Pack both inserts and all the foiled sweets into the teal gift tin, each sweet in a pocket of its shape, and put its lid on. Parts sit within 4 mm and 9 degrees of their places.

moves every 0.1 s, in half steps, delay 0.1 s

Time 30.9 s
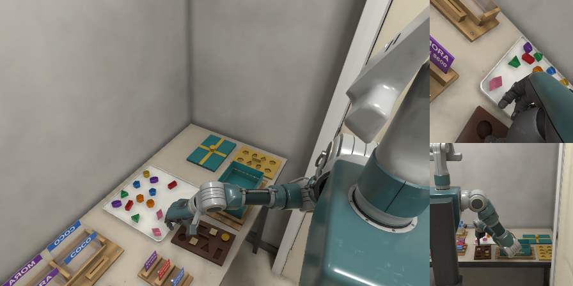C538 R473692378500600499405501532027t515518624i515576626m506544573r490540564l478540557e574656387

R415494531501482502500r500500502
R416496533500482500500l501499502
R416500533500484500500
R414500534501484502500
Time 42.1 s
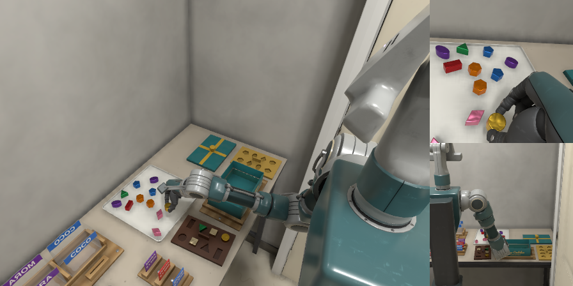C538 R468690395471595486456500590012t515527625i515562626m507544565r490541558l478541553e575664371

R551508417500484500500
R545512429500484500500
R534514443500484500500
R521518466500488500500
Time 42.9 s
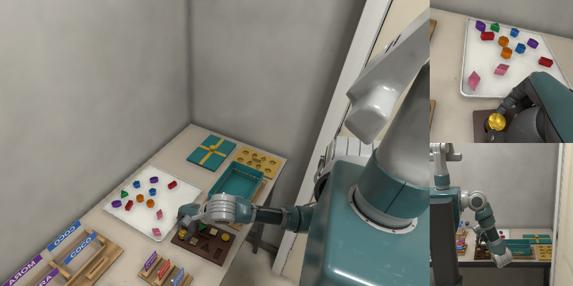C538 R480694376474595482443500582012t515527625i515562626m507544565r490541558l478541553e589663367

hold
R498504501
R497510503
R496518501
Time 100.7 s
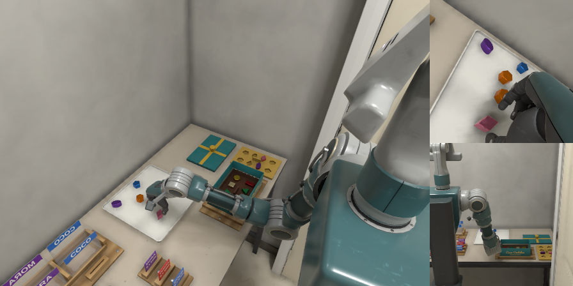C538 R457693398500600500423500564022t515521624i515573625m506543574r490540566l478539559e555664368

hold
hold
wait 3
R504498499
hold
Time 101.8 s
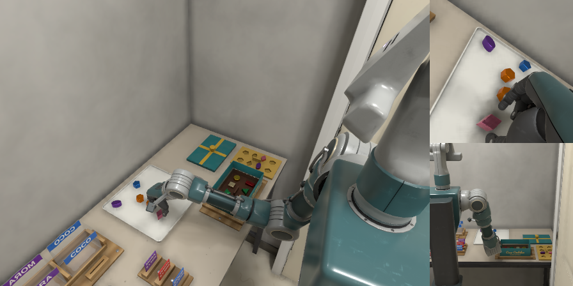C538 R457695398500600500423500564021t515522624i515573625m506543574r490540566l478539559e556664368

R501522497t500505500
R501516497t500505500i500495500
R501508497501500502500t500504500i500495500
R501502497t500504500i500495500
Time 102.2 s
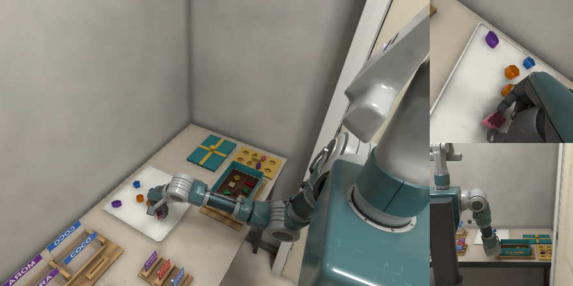C538 R457699398500600500423500564012t515528624i515567625m506543574r490540566l478539559e556665367

Rt500504500i500495500
Rt500504500i501495500
Rt500504500i501494500
Rt500503499i500496499r500500499
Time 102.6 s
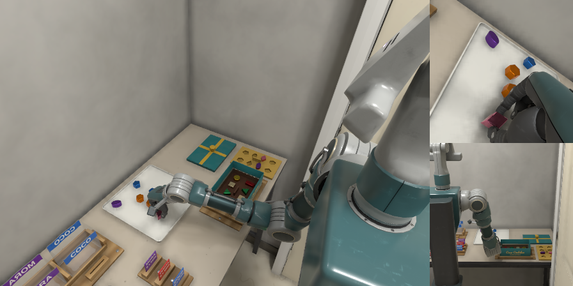C538 R457699398499600500423499564008t515530625i515563626m506543574r490540566l478539559e557665367

Rt501506498i501494498m500500497r500500497l501501498
hold
Rt500509498i501492498m500500497r500500497l501501497
R501494497t500509498m500500497r500500497
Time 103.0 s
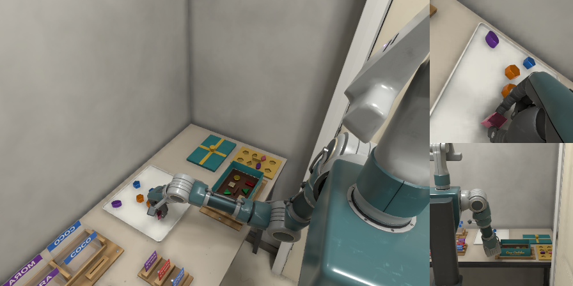C538 R457699398499600500423499564007t515531624i516562626m506544572r490540564l479540557e557665367

R504474505500502500500m500500497l500500498
R506452519500504500500t501508498m500500497r500500497l500500498
R516446551500506500500
R528456581500508500500m500500497r500501498l500501498
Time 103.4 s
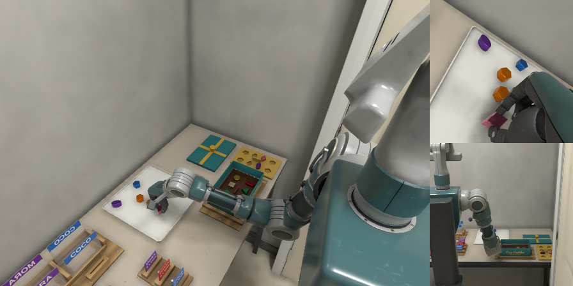C538 R458691403499600500424499565006t515531624i515562626m507544568r490540560l479540554e556664370

R541470602500508500500
R548482604500510500500
R554488603502510499500m500500499r500501498
R559492599502510499500
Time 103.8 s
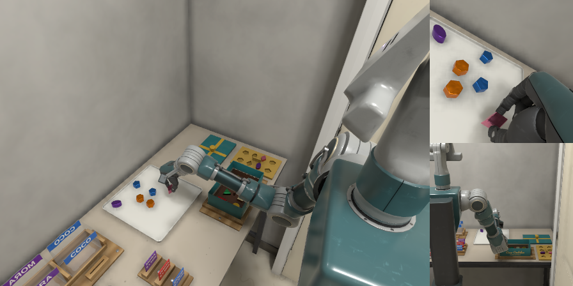C538 R467687424499600500429500570007t515531624i515562626m507544566r490541559l478541553e560660379

R566494595500508500500
R571494591500510500500
R577494585502510499500
R584494578502510499500
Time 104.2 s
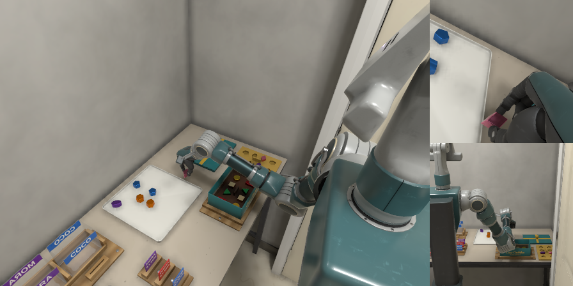C538 R481686443500600500434500575007t515531624i515562626m507544566r490542558l478541553e569657386

R589494575500508500500
R595492568500510500500
R599494561500510500500
R602494551502510499500
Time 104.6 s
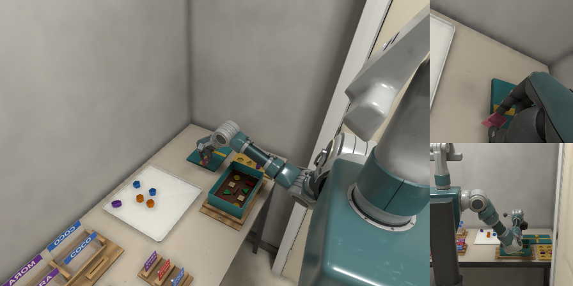C538 R500685458500600500439500579007t515531624i515562626m507544566r490542558l478541553e581654390

R606494544502508499500
R609492539500508500500
R613496533500510500500
R613502527500510500500
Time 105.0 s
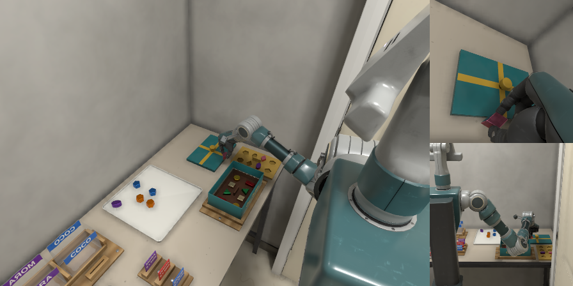C538 R519684466499600500443500582007t515531624i515562626m507544566r490542558l478541553e591652389

R607512519499510498500
R594520512499510498500
R571532507502510499500
R549538501502508499500
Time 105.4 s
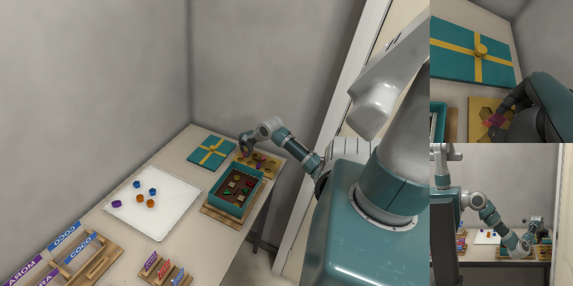C538 R541689470500600500449500586007t515531624i515562626m507544566r490542558l478541553e604650383

R525534498500506500500
R508524499
R499512498500502500500
hold
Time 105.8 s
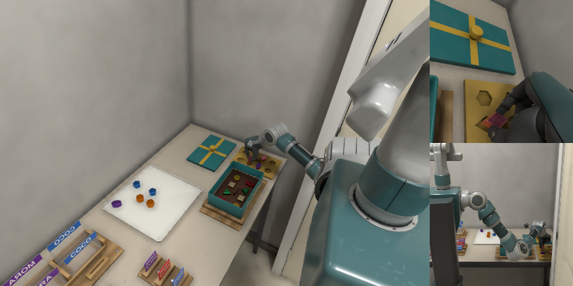C538 R544694470499600500452500588007t515531624i515562626m507544566r490542558l478541553e604651381

hold
hold
R502504499
R502510499
R501518497
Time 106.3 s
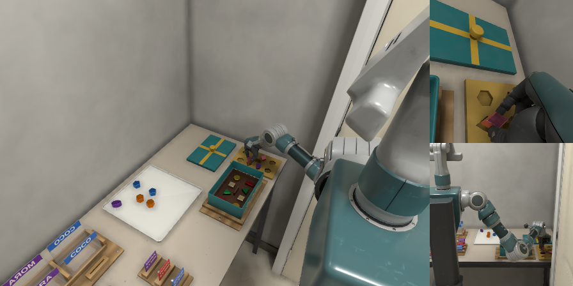C538 R544694470499600500452500588007t515531624i515562626m507544566r490542558l478541553e604651381

R499520498
R499514498
hold
hold
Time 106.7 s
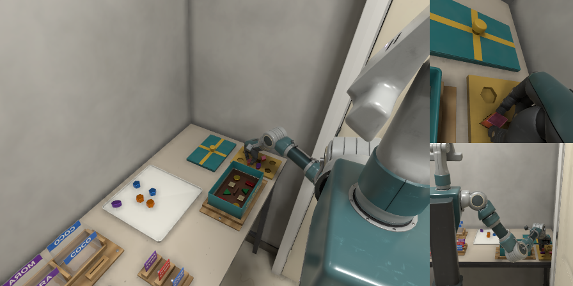C538 R544698470500600500452500588007t515531624i515562626m507544566r490542558l478541553e603652381

hold
R501500497t501504499i501496499
Rt500501500i500499500
Rt500499500i500501500
Rt500498500i500502500
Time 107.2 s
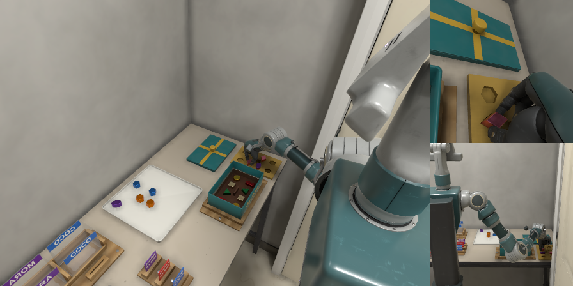C538 R544698470499600500452500588008t515530625i515563626m507544566r490542558l478541553e603652380

R499500498t500498500i500502500
R497496499t500497500i500503500
R487478500t500492500i499508500m500500502r500500502l500500502
R471460501500498500500t500490500i500511500m500498504
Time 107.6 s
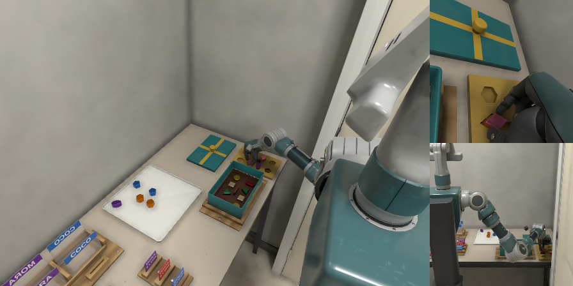C538 R544697470499600500452500588014t515527625i515567626m507544566r490542558l478541553e603652381

R434462502m500498504r500498506l501498503
R400474502500496500500i500504500m500500506l501498503
R380486498500494500500r500499505l501499504
R379492494r500500502
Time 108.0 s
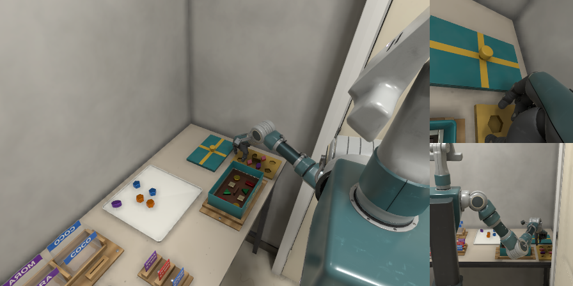C538 R526691471500600500450500586025t515519625i515575626m507543573r490540564l479539557e593652388

R381496487502496499500r500500502l500500502
R383496481502494499500m500500501
R382498472500494500500
R385498467500496500500
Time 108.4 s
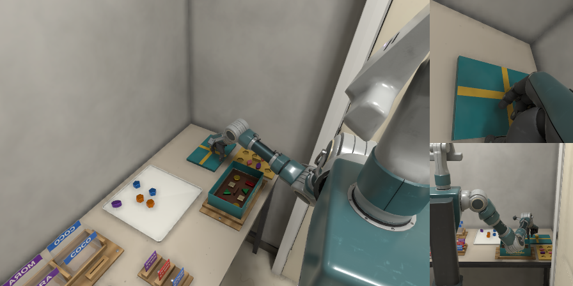C538 R505691469500600500447500585026t515519625i515575626m507543574r490540566l479539559e580653391

R387498460500496500500
R391496453501494502500
R393496446501494502500
R397498438501496502500
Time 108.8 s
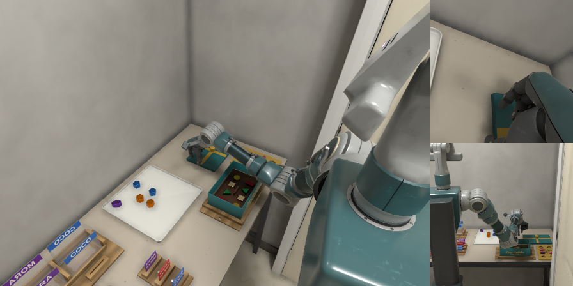C538 R479691460500600500444500583026t515519625i515575626m507543574r490540566l479539559e559654390

R400498431500496500500
R405498425500494500500
R410496422
R415498416500496500500
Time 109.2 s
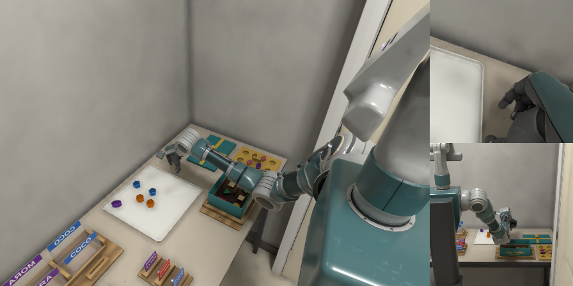C538 R461691448500600500442500581026t515519625i515575626m507543574r490540566l479539559e549654387

R419498410500496500500
R424500407501494502500
R432500410501494502500e461496475
R442502416e471492488
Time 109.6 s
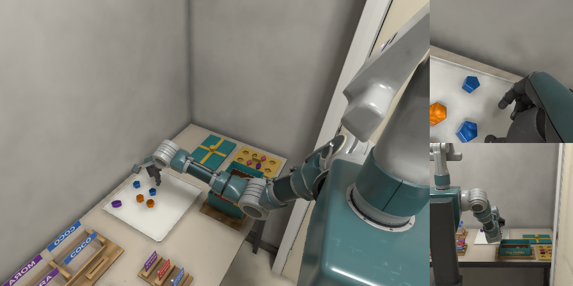C538 R443691428500600500439500579026t515518625i515575626m507543574r490540566l479539559e536654378

R457506432500496500500e479490500
R469512443500496500500e486492502
R481512466500496500500e490494503
R492514482
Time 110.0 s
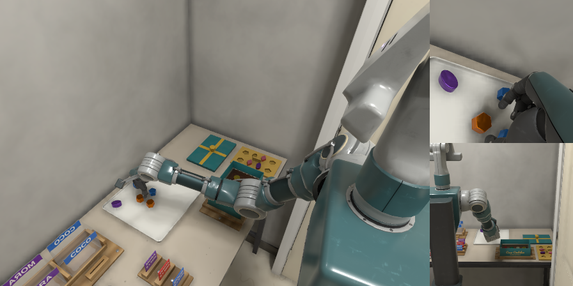C538 R436693417500600501437499578026t515518625i515575626m507543574r490540566l479539559e533653378

hold
R501504496
hold
hold
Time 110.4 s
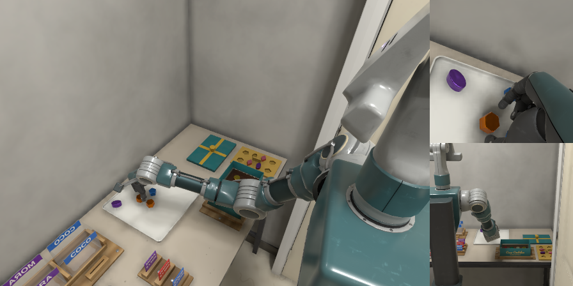C538 R435695416500600500437500577026t515518625i515575626m507543574r490540566l479539559e532653377

R501510497t500503500i500495500
R501520497501498502500t500506500i500493500
R501522497i500492499
R502514499500500500500t500505500i500492499
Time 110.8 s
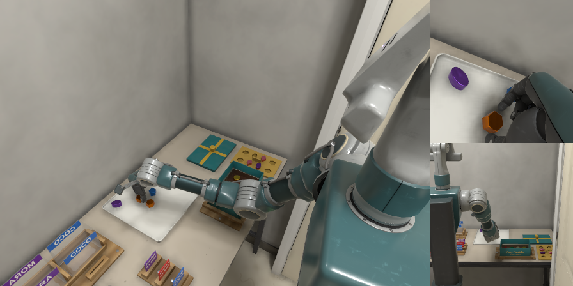C538 R435698416499600500436499577018t515523625i515569626m507543574r490540566l479539559e533653377

Rt500505500i500493500
R501500497t500505500i500495500
Rt500501500i500499500
Rt500505498i501495498m500500499r500500499
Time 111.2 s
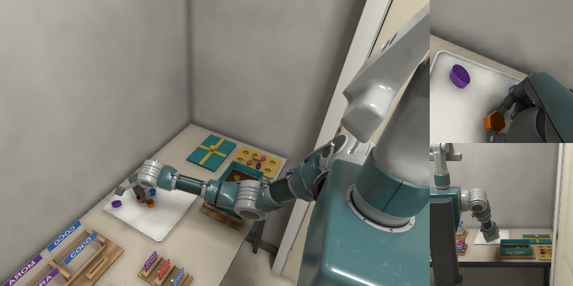C538 R435699416499600500436500577013t515526625i515564626m507543574r490540566l479539559e533653377

Rt500506498i501493498m500500497r500500497l501500498
Rt500508498i501492498
Rm500500497r500500497l501500497
R501494497m500500497r500500497
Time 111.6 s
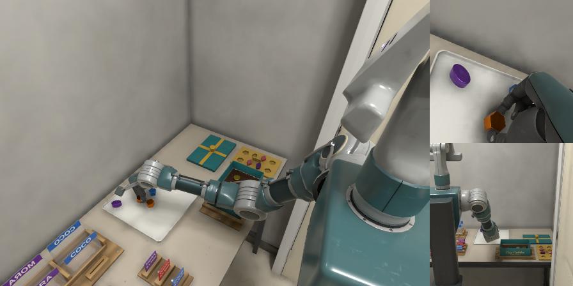C538 R435699416500600500436500577012t515526624i515563625m507543572r490540563l479539558e533653377

R507474502500502500500t501507499m500500497l500500497
R519452509500504500500m500500497r500500497
R546446525500510500500
R574456542500514500500m500500497r500501498l500501499
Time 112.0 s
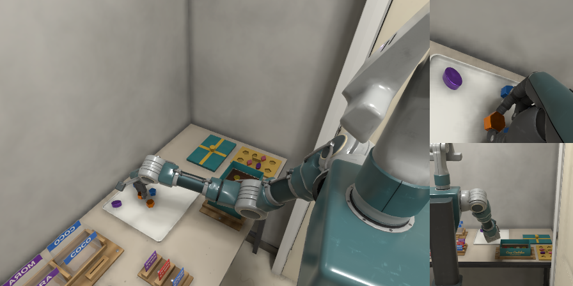C538 R438693417500600500438500578012t515526624i515563625m507544568r490540560l479539554e534653377

R590470553500516500500
R595480554500516500500
R595488554500518500500m499501499r499501499l500501499
R593492556500518500500
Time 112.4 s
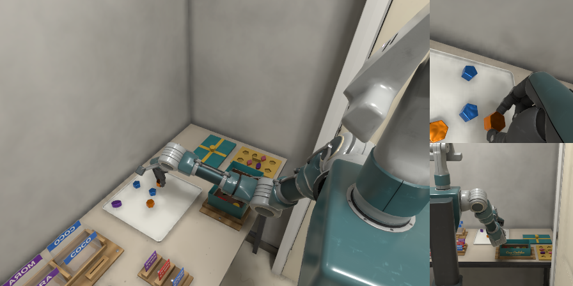C538 R456687428499600500447500585012t515526624i515563625m507544566r490541559l479540554e546656382

R593494556500516500500
R595494554502516499500e566498523
R597494553501516497500
R595494554499518498500
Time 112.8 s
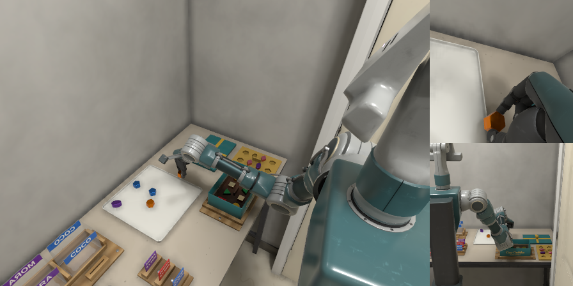C538 R477686441499600501459499591012t515527624i515563625m506545565r490541558l478541553e563657386

R595494556500518500500
R595494554500516500500
R595494556500516500500
R595494554500516500500
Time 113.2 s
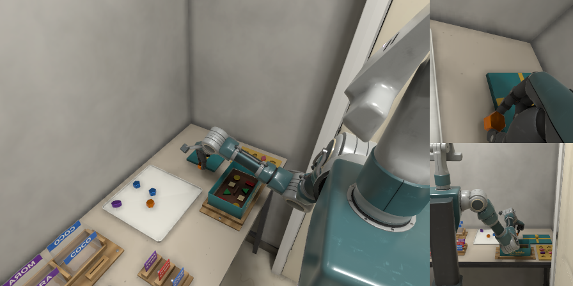C538 R497685452499600500470500595012t515526624i515563625m506545565r490541558l478541553e575656388

R595494554502518499500
R595494554501518497500
R595498556500516500500
R593502554500516500500
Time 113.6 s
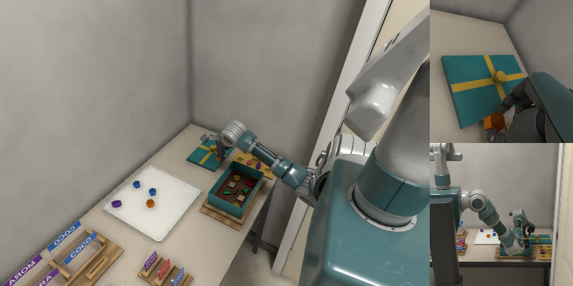C538 R516685464499600500481500598012t515527624i515563625m506545565r490541558l478541553e585654389

R590510551502518499500
R582518545501518497500
R563530534499516498500e520494502
R543536522500516500500
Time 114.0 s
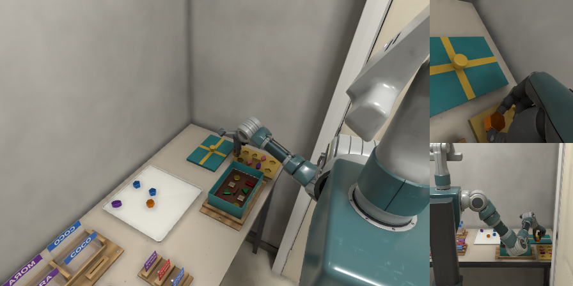C538 R531688473500600500492500600012t515527624i515563625m506545565r490541558l478541553e590652389

R522532510502512499500
R507524502502508499500
hold
R501504497
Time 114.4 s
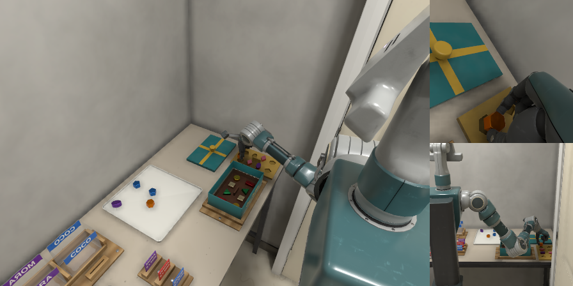C538 R535694476500600500499500600012t515527624i515563625m506545565r490541558l478541553e591653388

hold
hold
R501504497
R502510499500498500500
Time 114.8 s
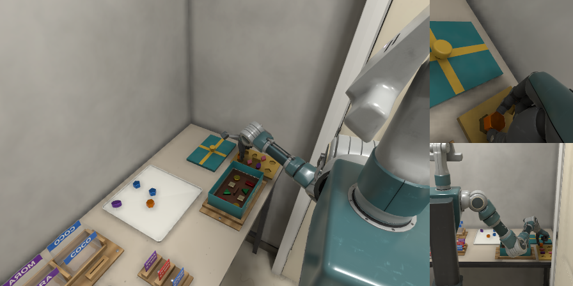C538 R535694476500600500499500600012t515527624i515563625m506545565r490541558l478541553e590653388

R500518500
R500518500
R501512497
R501504497
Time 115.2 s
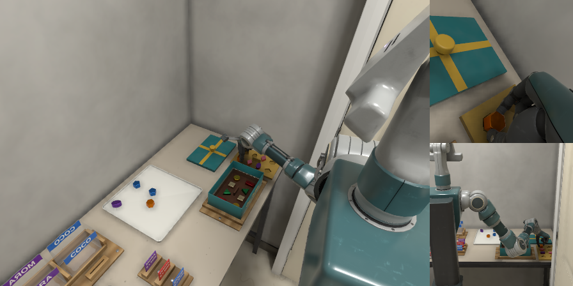C538 R535698476500600500499500600012t515527624i515563625m506545565r490541558l478541553e590653387

hold
hold
R501500497t501506499i501495499r500501500
Rt500502500i500498500r500501500
R501500497t500499500i500501500r500499500
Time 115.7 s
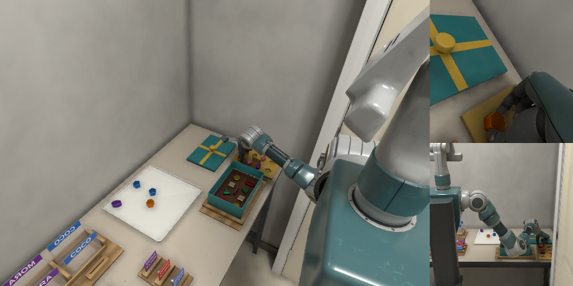C538 R535698476500600500498500600012t515527624i515563626m506545565r490542558l478541553e590654387

Rt500498500i500501500r500499500
Rt500498500i500502500
R497496497t500498500i500502500
R484484497500496500500t500495500i500507500m500500501r500500501l500500501
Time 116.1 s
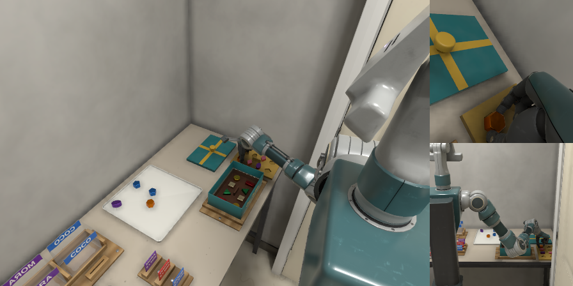C538 R535699476500600500498500600015t515524625i515565626m506545565r490541558l478541553e590654387

R465472494500490500500t500493500i500510500m500500502r500499503l500499504
R431472493500482500500t500495500m500497505r500498503
R402482487500474500500m500499507r500498503l500500503
R385490482500468500500m500500506r500500502l501500502
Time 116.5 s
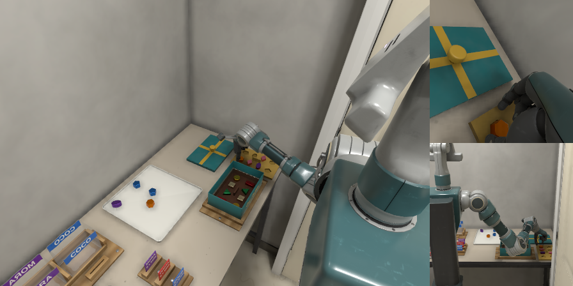C538 R525694475500600500490500599025t515518625i515575626m506543569r490539561l478540556e584653391

R382492479501466502500m500501504r500500502
R385494474501466502500r500500502l501500502
R387494469501466502500r500500502
R388494464500468500500l500500501
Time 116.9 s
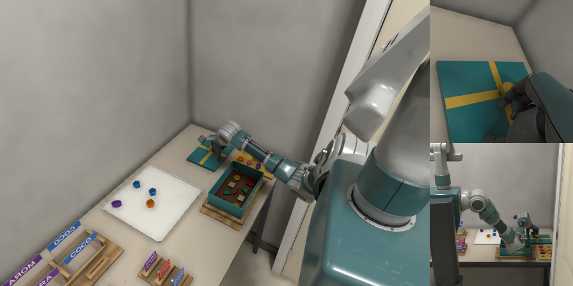C538 R504693472500600500469500595027t515518625i515576626m506543574r490539563l479540558e575652394

R387494462500468500500r500501501l500499501
R389494460501468502500r500501501
R391494455501466502500r500501501
R393494448501466502500
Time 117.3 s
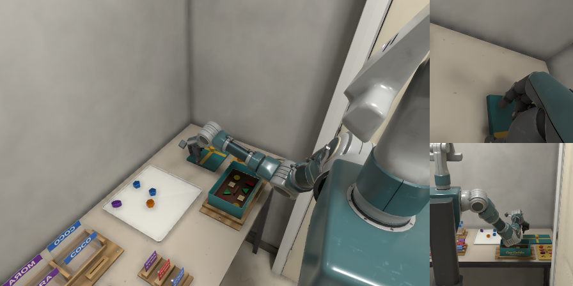C538 R478693464500600500446500584027t515518625i515576626m506543574r490540565l478539559e558650396

R396494445500468500500
R398494442500468500500
R399494440501468502500
R402494435501466502500
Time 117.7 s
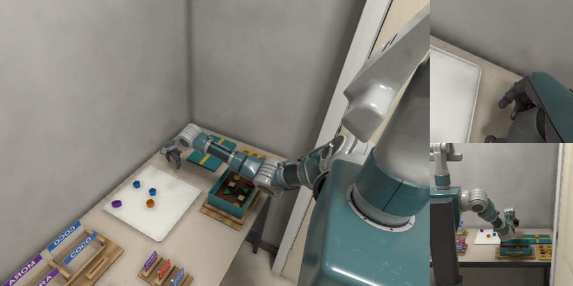C538 R457692453500600501428500569027t515518625i515576626m506543574r490540566l478539560e545647395

R405496432498466501500
R412496434500468500500
R421500437501468502500
R438504444501468502500
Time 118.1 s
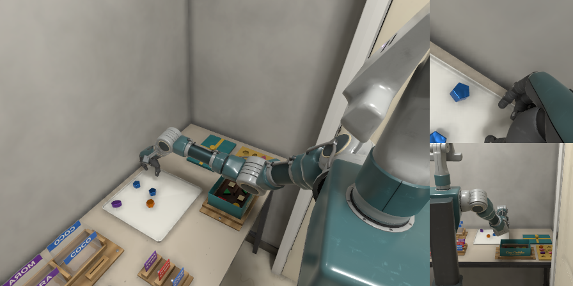C538 R437692441500600500414500551027t515518625i515576626m506543574r490540566l478539560e532643392

R455508458500468500500
R473512475500476500500
R487512485499486503500
R498510492
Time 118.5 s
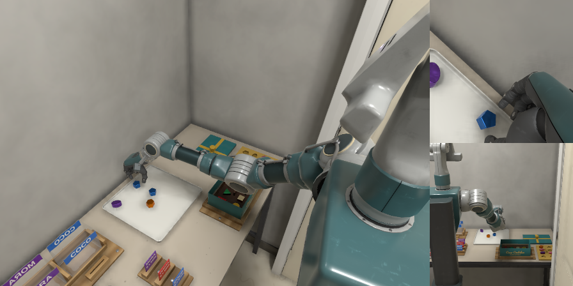C538 R428694434500600500406500533027t515518625i515576626m506543574r490540566l478539560e526640390

hold
hold
hold
R502508499501500497500t500506500i499494500
